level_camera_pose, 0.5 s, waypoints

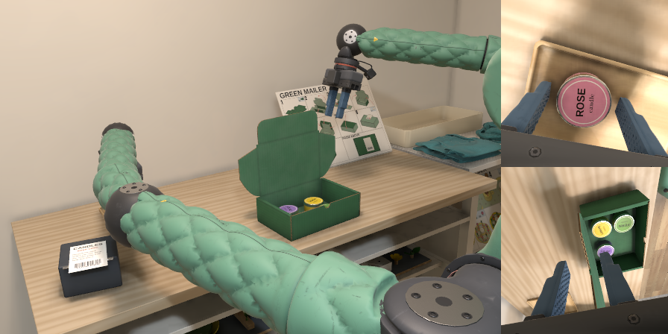R 222 311 1338, -27 94 -20, 53 -3 -85, 35. L -403 536 1295, -11 98 17, 84 0 54, 74. Base. Camera 566, -2 33 95, 100 5 0
R556578584473594480553497415035 L399634574489598517584500554074 B500500500

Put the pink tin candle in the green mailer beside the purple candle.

L399634574489598518584500554051
